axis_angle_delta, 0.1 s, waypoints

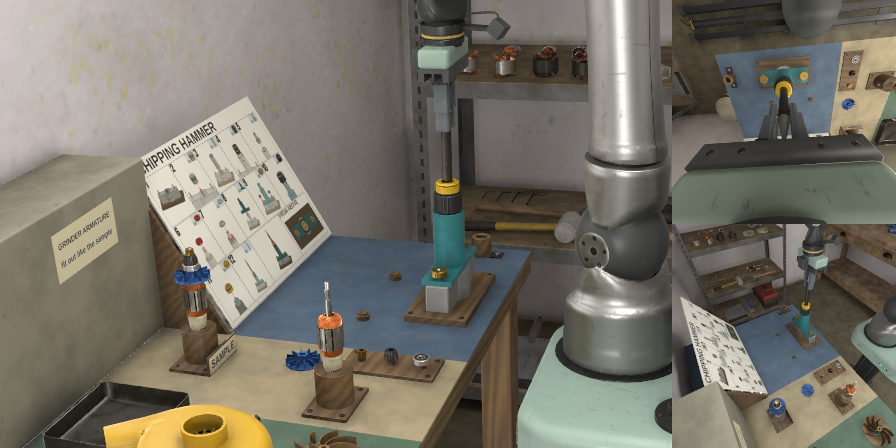R 335 -227 298, 0 0 -100, 0 100 0, 15. Camera -136 1357 757, 36 -86 -35, -93 -36 -7

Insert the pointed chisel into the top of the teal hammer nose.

position: 0.0 0.0 -3.8; rotation: -0.59 0.00 0.81 0.4; gripper: 0.0
